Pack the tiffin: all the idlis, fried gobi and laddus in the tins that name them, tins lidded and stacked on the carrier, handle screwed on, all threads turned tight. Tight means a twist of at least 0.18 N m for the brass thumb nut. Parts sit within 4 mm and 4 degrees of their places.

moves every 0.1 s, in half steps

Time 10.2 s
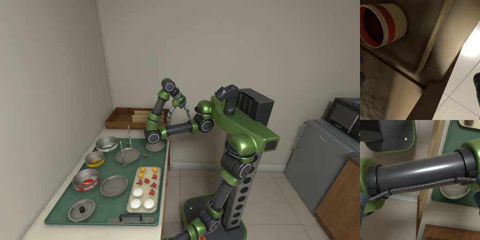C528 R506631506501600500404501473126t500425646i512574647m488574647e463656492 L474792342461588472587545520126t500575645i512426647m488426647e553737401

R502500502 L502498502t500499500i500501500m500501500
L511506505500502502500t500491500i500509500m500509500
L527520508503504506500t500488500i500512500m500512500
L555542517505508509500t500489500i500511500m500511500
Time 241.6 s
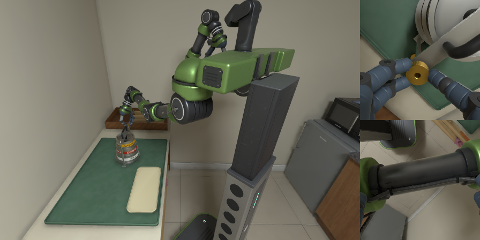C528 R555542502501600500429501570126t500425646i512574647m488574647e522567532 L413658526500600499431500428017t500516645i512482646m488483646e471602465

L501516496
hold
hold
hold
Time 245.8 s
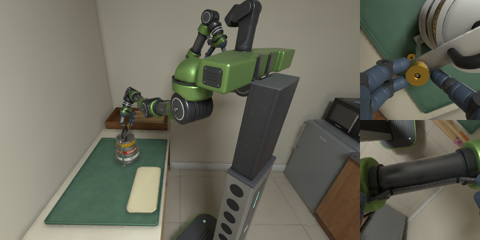C528 R556542502501600500429501570126t500425646i512574647m488574647e522567532 L413660526500600500445500417024t500521646i512480647m488480646e470596467

L503496496500502500500t500495500
L505492495500506500500
L505490493500516500500t500495500
L505492493500528500500t500499500
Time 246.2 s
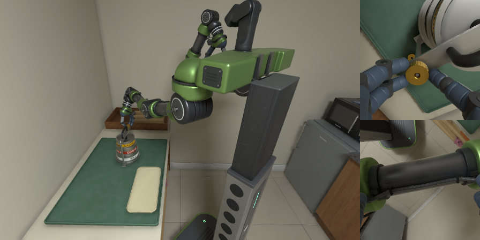C528 R555542502501600499429501570126t500425646i512574647m488574647e522567532 L413659525500600500441500419021t500517646i512479646m488479646e470597467

L503494496500556500500t500496498i500503499m500503499
L504496497500590500500t500493497i500505499m500505499
L502498498500620500500t500496498i500503499m500504499
L502496498500638502500t500495498
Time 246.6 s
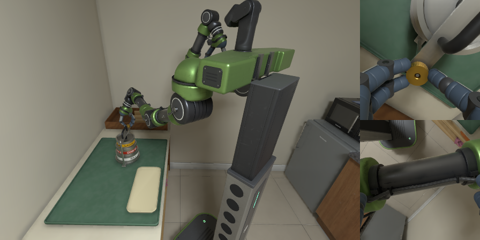C528 R555542502501600499429501570126t500425646i512574647m488574647e522567532 L413659526501600500412501452019t500517645i512481646m488481646e474609462

L502496498500648502500t500494498i500502500
L504496497502650502500i500503499m500503499
L504496497502650502500t500492497m500504499
L504498499502650502500t500491497i500503499m500505499
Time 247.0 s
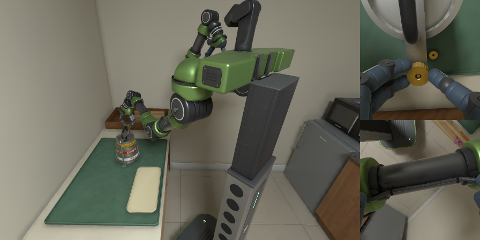C528 R555542502501600499429501570126t500425646i512574647m488574647e522567532 L413659526501600499402501518019t500518645i512482645m488481646e477622452

L504496499503624504500m500504499
L504496497503582504500t500491497i500501500
L504496497
hold
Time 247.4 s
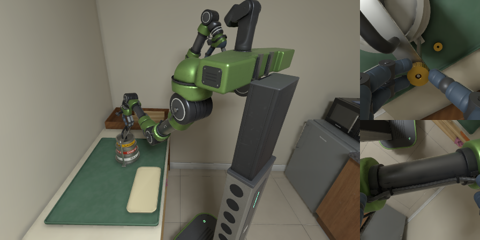C528 R555542502501600499429501570126t500425646i512574647m488574647e522567532 L413659526499600500425500566019t500518645i512482646m488482646e477626447

hold
hold
hold
L503498496500496498500t500496499m500502500
L503498496500490498500t500501500i500499500m500499500
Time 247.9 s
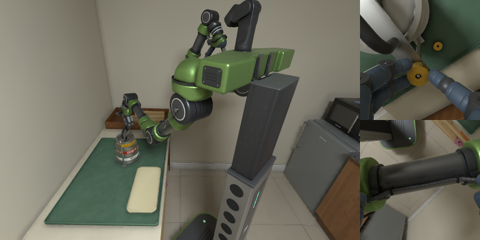C528 R555542502501600499429501570126t500425646i512574647m488574647e522567532 L413659526499600500425499567019t500518646i512482646m488481646e477627447

L503498496500480498500t500502500i500498500m500498500
L504498497500464500500
L502498498500430500500i500499500
L502498498500396500500i500501500m500501500
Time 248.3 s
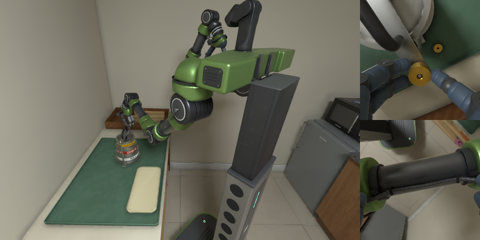C528 R555542502501600500429501570126t500425646i512574647m488574647e522567532 L413659526500600500416500554024t500521646i512481646m488480646e477626448

L499498496500370500500
L501498496500358500500
L500496498500352502500t500498499
L500496498501352504500
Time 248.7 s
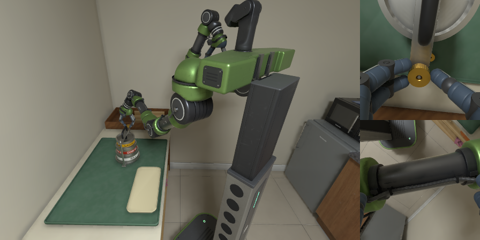C528 R555542502501600500429501570126t500425646i512574647m488574647e522567532 L413659525502600500401502488023t500521646i512482646m488480646e477619455

L500496498499354504500
L501496496498360502500
L501494494498394502500
L501494492498434502500
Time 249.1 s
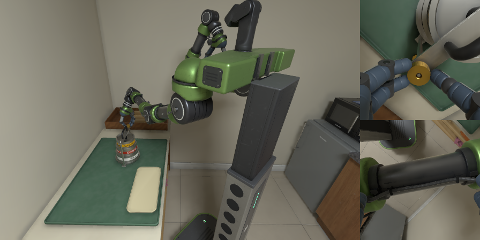C528 R555542502501600500429501570126t500425646i512574647m488574647e522567532 L413659526501600501433501425022t500520645i512482646m488481646e471602465

hold
hold
L501496494500496500500t500500501
hold
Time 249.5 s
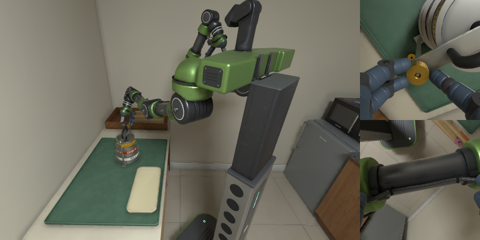C528 R556542502501600500429501570126t500425646i512574647m488574647e522567532 L413659525500600500444500417022t500519645i512481646m488480646e470597467

hold
L501498496500504500500t500497500i500499501m500499500
L503498496500510500500t500494499
L503498496500520500500
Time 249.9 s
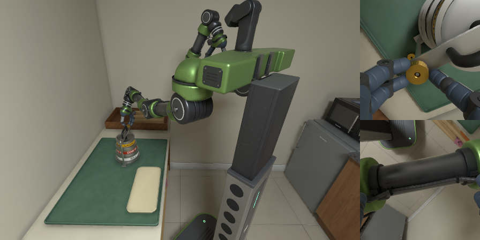C528 R555542502501600499429501570126t500425646i512574647m488574647e522567532 L413659525500600500443500418021t500518646i512480647m488480646e470598467

L503498496500536500500t500499500i500502500m500501500
L502498498500570500500t500496498i500505498m500504499
L502498498502604500500t500493497i500508497m500507498
L502498498500630500500t500492496
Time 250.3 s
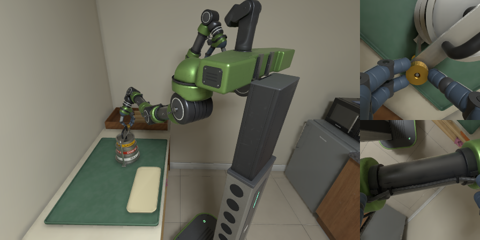C528 R555542502501600499429501570126t500425646i512574647m488574647e522567532 L413659526501600500422501437019t500517645i512481646m488481646e473607463

L502498498500642500500t500491497
L502496498500646502500
L502496498500648502500i500505499
L504496497502650502500
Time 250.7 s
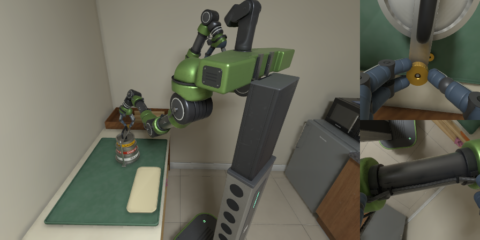C528 R555542502501600499429501570126t500425646i512574647m488574647e522567532 L413659526501600499400501506018t500517645i512482646m488481646e477621454

L504496497502642502500
L504496497502606502500
L504496497502564502500
hold
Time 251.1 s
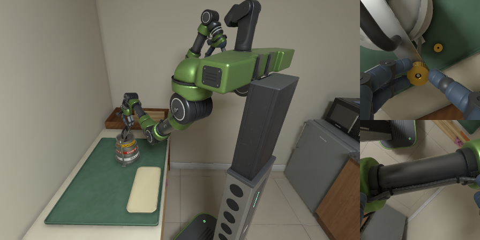C528 R555542502501600499429501570126t500425646i512574647m488574647e522567532 L413659526500600499422500563018t500518646i512483646m488482646e477626448

hold
hold
hold
L503498496500496498500t500493497i500503499m500503499
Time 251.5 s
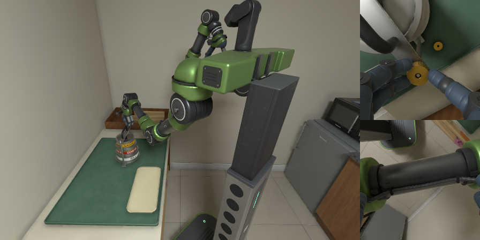C528 R555542502501600499429501570126t500425646i512574647m488574647e522567532 L413659526500600500425500567018t500518646i512483646m488482646e477626447

L503498496500490498500t500498499i500501500m500501500
L503498496500478500500t500501500i500499500m500499500
L503498496500462500500t500502500i500498500m500498500
L501498496500430500500i500497500m500498500
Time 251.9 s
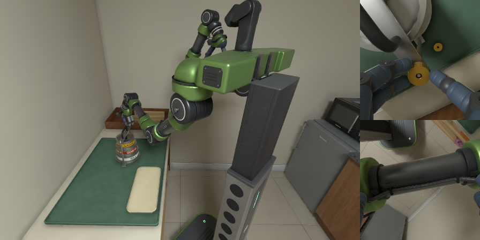C528 R555542502501600500429501570126t500425646i512574647m488574647e522567532 L413658526500600500420500560022t500520646i512482646m488481646e477626448

L501498496500396498500i500499500
L501498496500372500500m500501500
L502498498500358500500
L502498498500354502500
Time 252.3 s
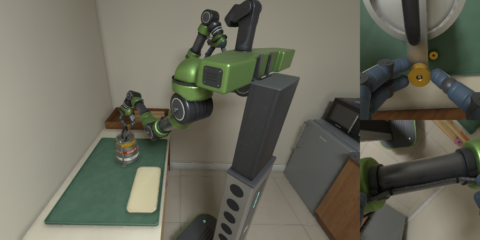C528 R555542502501600500429501570126t500425646i512574647m488574647e522567532 L413659525502600500400502507023t500521646i512481646m488480646e477621453

L500496498498352502500
L501496496499356504500
L499494496498362502500
L501494494498392502500
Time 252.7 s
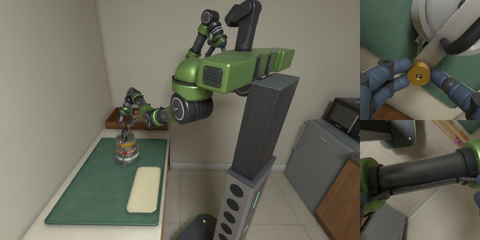C528 R555542502501600500429501570126t500425646i512574647m488574647e522567532 L414659526501600501422501437023t500521646i512481646m488481646e473607463

L501494492498432502500
hold
hold
hold
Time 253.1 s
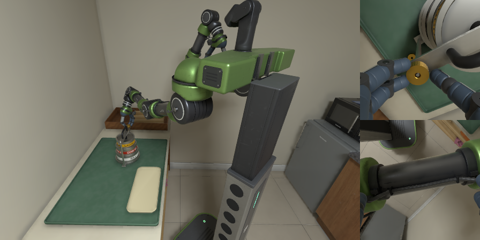C528 R555542502501600500429501570126t500425646i512574647m488574647e522567532 L413659525500600500444500417023t500520646i512481646m488480646e470598467

hold
L501498496500504500500t500498500i500501500m500499500
L499498496500510500500t500495500i500504500
L499498496500520500500t500495500i500499500
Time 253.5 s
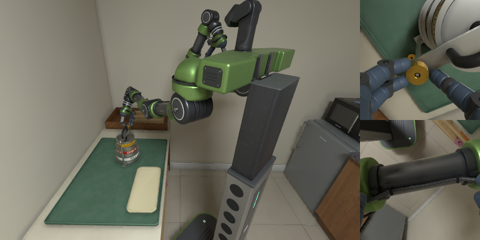C528 R555542502501600500429501570126t500425646i512574647m488574647e522567532 L413659525500600500444500417022t500519646i512481646m488480646e470598467

L501498496500536500500t500495500
L502498498502570500500t500498499i500503499m500502500
L502500500502604500500t500496498i500507498m500505499
L502498500500628500500t500493497i500509498m500507499
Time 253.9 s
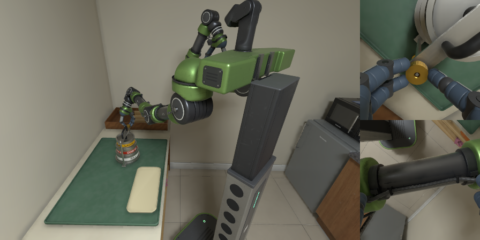C528 R555542502501600499429501570126t500425646i512574647m488574647e522567532 L413659526501600500422501437020t500517646i512481646m488480646e473607463

L502498498500642502500t500492497
L502498498500646502500
L502498498500648502500m500504498
L502498498500650502500
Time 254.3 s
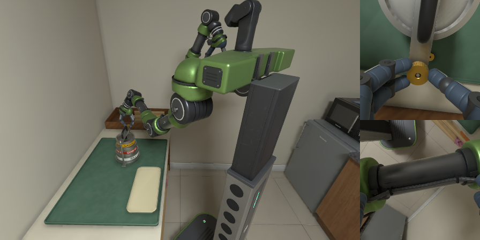C528 R555542502501600499429501570126t500425646i512574647m488574647e522567532 L413659526502600500400502506018t500517646i512482646m488482646e477621454

L502498498502642502500i500505498
L502496498503606504500
L502496498504564501500
L501496496502530502500
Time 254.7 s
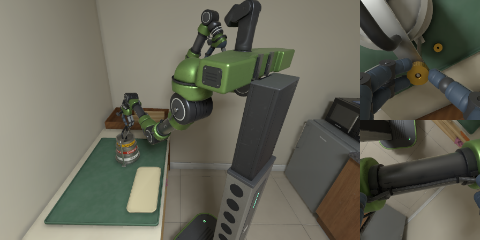C528 R555542502501600499429501570126t500425646i512574647m488574647e522567532 L413659526500600500422500563018t500518646i512482646m488482646e477626448

hold
hold
hold
hold
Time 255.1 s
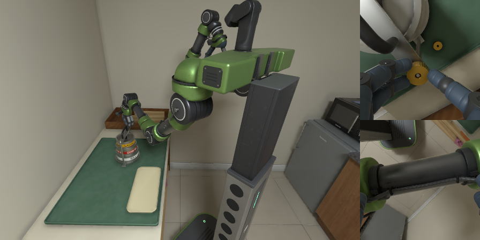C528 R555542502501600499429501570126t500425646i512574647m488574647e522567532 L413659526499600500426499567018t500517646i512482646m488482646e477627447

L501498496500494498500t500493497i500504499m500503499
L501498496500490498500t500498499i500501500m500501500
L501498496500478498500t500501500i500499500m500499500
L501498496500462498500t500502500i500498500m500498500
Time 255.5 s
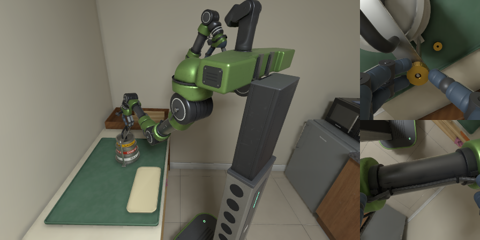C528 R555542502501600499429501570126t500425646i512574647m488574647e522567532 L413659526500600500423499564020t500518645i512482646m488481646e477626447

L501498496500430498500t500502500
L501498496500396498500
L501498496500370500500
L501498496498358502500m500502500
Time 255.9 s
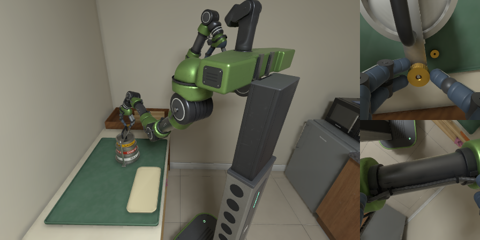C528 R555542502501600500429501570126t500425646i512574647m488574647e522567532 L413659525502600500401502516024t500520646i512480646m488479646e477623451

L502496498498352502500
L500496498498352502500
L502496498498356502500
L499496496498362502500
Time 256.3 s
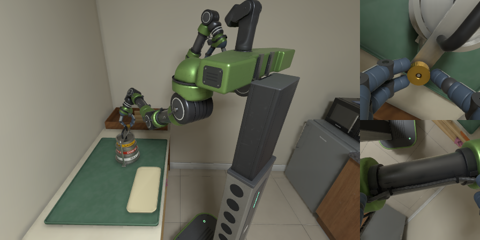C528 R555542502501600500429501570126t500425646i512574647m488574647e522567532 L413659526502600501417502444023t500521646i512480646m488481646e474611461

L501496494498392502500
L501494492498432502500
hold
hold
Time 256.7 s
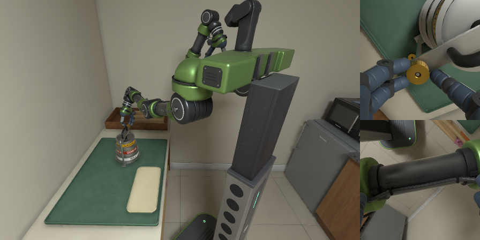C528 R555542502501600500429501570126t500425646i512574647m488574647e522567532 L413659526500600500444500417023t500521646i512480646m488481646e470597467

Li500501500
hold
Lt500498500m500499500
L503498494500502500500t500495500i500505500
L503498494500506500500t500495500i500500501
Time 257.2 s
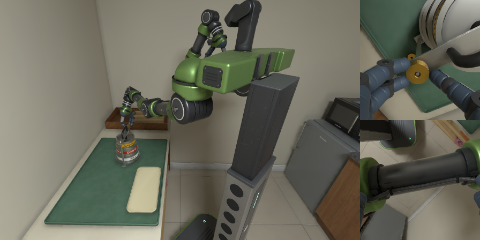C528 R555542502501600500429501570126t500425646i512574647m488574647e522567532 L413659526500600500444500417022t500519646i512480647m488480646e470597467

L503498494500518502500t500495500i500499500
L503498496500530502500t500498499i500503499m500502500
L504500497500560500500t500496498i500507498m500505499
L504500497500594500500t500496498i500508498
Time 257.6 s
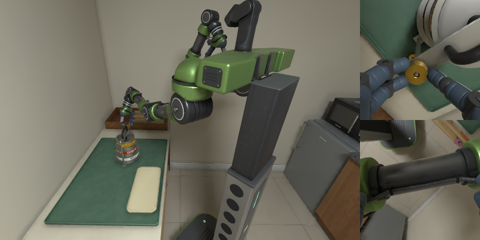C528 R555542502501600499429501570126t500425646i512574647m488574647e522567532 L413659525500600500434500425020t500517646i512480647m488480646e472602465

L502500498500622500500t500494498m500505499
L501498496500640502500t500493497
L501498496500646502500t500492497i500506498m500504499
L501498496500650502500t500491497i500507498m500505499
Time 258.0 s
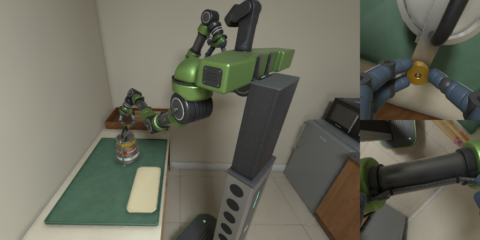C528 R555542502501600499429501570126t500425646i512574647m488574647e522567532 L413659526501600500402501481018t500517645i512482647m488482646e476617457

L504498497500650502500
L504498497502650502500i500506498
L504498497503620504500i500505498
hold
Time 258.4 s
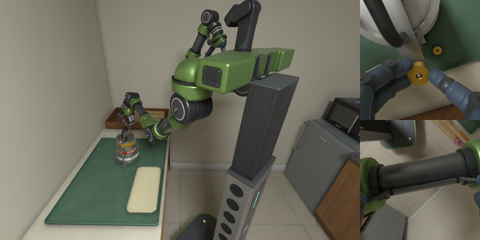C528 R555542502501600499429501570126t500425646i512574647m488574647e522567532 L413659526501600499412501547018t500518646i512483646m488483646e477625449

L501498496502538502500
hold
hold
hold
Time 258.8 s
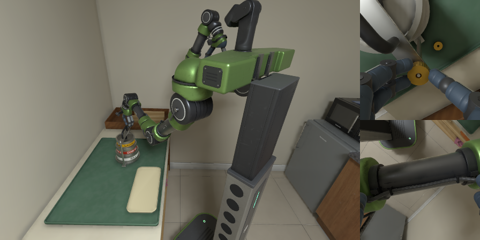C528 R555542502501600499429501570126t500425646i512574647m488574647e522567532 L413659526499600500426499567018t500518646i512483646m488483646e477627447

hold
L501498496500496498500t500491497i500504499m500503499
L501498496500490498500t500496499i500502500m500502500
L501498496500478500500t500501500i500499500m500499500
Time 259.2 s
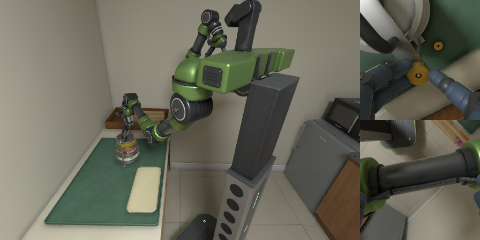C528 R555542502501600499429501570126t500425646i512574647m488574647e522567532 L413659526500600500424500565019t500518646i512483647m488482647e477627447

L503498496500462500500t500502500i500498500m500498500
L503498494500430500500t500503500i500497500m500497500
L501498496500396498500i500498500
L501498496500370500500m500499500
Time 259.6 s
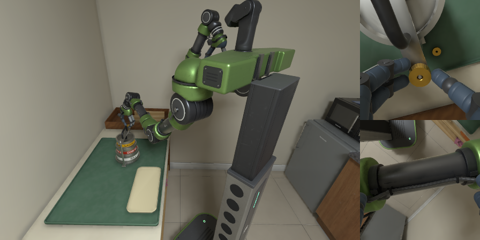C528 R555542502501600500429501570126t500425646i512574647m488574647e522567532 L413659525501600500406501534025t500522646i512480647m488479647e477625449

L500498498500358500500
L500496498500352502500
L500496498498352502500
L501496496499354504500
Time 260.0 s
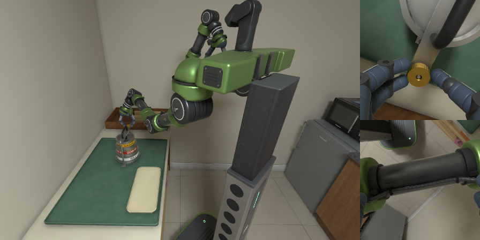C528 R555542502501600500429501570126t500425646i512574647m488574647e522567532 L414659525502600501408502460025t500522646i512480647m488479647e476616458

L501496496498360502500
L501494494498392502500i500499500
hold
hold
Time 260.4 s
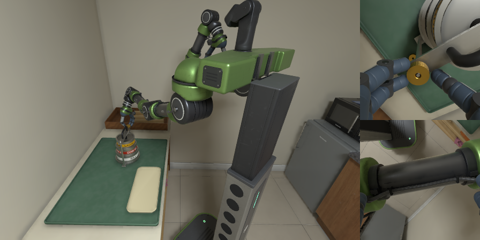C528 R555542502501600500429501570126t500425646i512574647m488574647e522567532 L413659525500600500442500419025t500522646i512480647m488479647e471599466

L501496494
L503498494500496500500
hold
hold
L502498498500504502500t500496500i500503500
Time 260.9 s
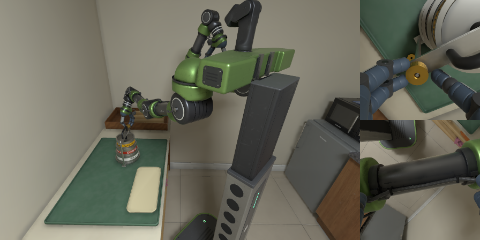C528 R555542502501600500429501570126t500425646i512574647m488574647e522567532 L413659525500600500444500417025t500522646i512480647m488479647e470598467

L502498498500510502500t500494500i500505500
L502498498500522502500t500494500i500505500
L501498496500536500500t500494500i500500499
L502498498500570500500t500496498i500503498m500503499
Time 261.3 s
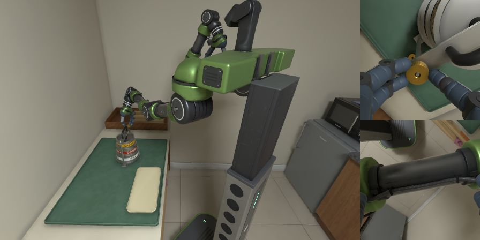C528 R555542502501600499429501570126t500425646i512574647m488574647e522567532 L413659525500600500438500422020t500517646i512481647m488479647e471601465

L502498498500602500500t500494497i500506498m500505499
L502500500500630500500t500492496i500509498m500507498
L502498498500642502500t500491496
L502498498500648502500i500507498
